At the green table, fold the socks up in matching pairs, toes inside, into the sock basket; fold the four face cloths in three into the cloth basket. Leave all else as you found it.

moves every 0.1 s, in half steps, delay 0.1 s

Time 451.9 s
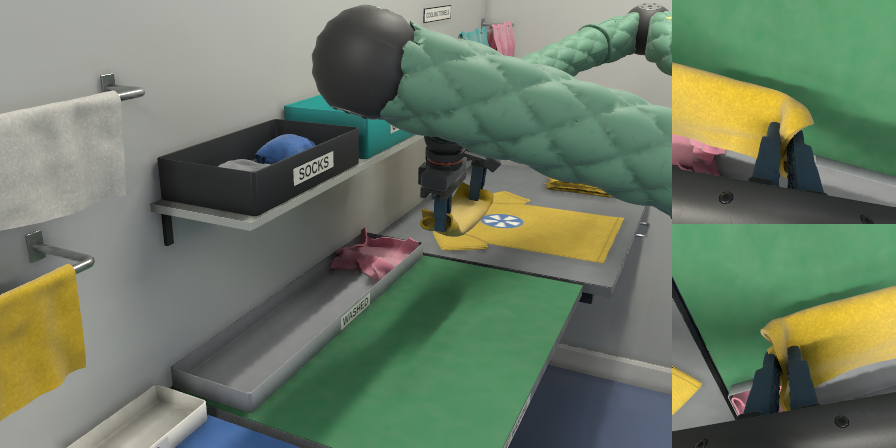C520 R573613600489599490453486413010e686533668 L549613557502599514451514414008e511521434

R508402546506500500500e528478496 L507402542498498506500
R504400544506500500500e520478494 L503402538497498506500
R495402537508500499500e503472492 L493402533
R484402529508500499500e489466489 L484402525496500504500
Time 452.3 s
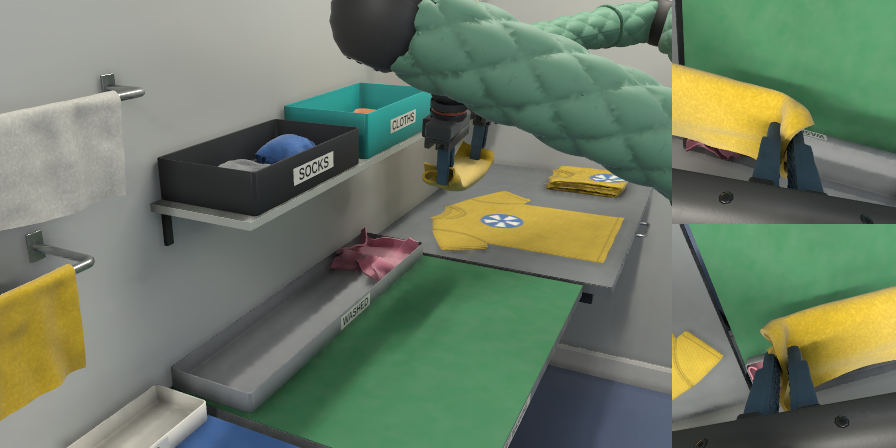C520 R574594610488599493453489413010e694528667 L550593567499599513452511413008e516510441

R478402524508500499500e481462488 L476402520497500506500
R474398522508500499500e473462486 L473400518497498506500
R474398522506502500500e471462484 L473400518497498506500
R474400524506502500500e469464485 L473402518494500504500
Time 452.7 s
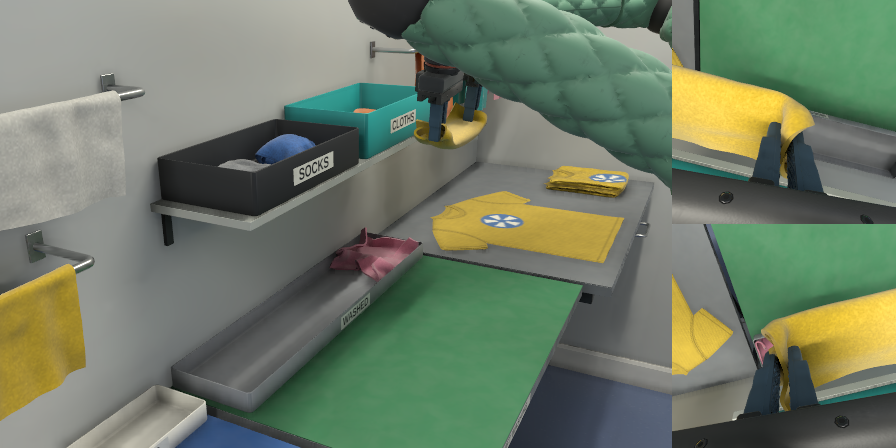C520 R570574616488599498453492412010e693521665 L546574573496599512452508413008e521501443

R474406524506500500500e466462483 L470404521496500504500
R468414525508500499500 L466414521497500506500
R456432528 L456434524497500506500
R444452531506500500500 L444452529497498506500
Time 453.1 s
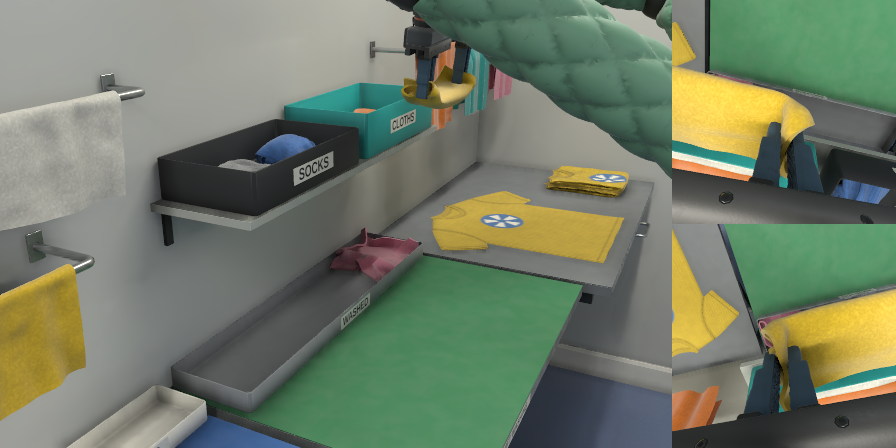C520 R564555621488599501452495412010e689513661 L540555578493599510451505413008e525495447

R437470535506500500500e439482485 L434470531
R433480538506502502500e438484483 L430480532498500504500
R435488535e439492485 L430488532498500506500e502514548
R438496533504500502500e437500487 L434496529e502516550
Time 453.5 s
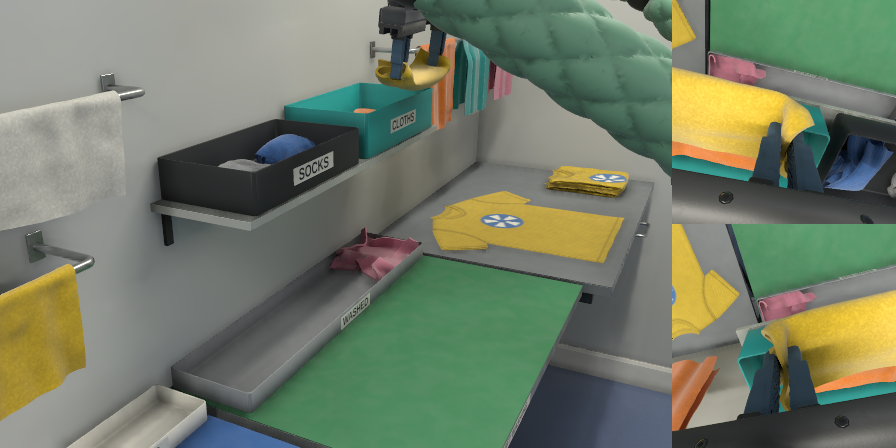C520 R551549628489599504452498412010e679508658 L527549585491599508452503413008e526495453

R439498535506500503500e435502487 L436500529500500506500e500520550
R437502535e435506487 L434504529500500506500
R438508533504500504500e433508487 L436508529498498506500
R440512531504500502500 L438512527498498506500
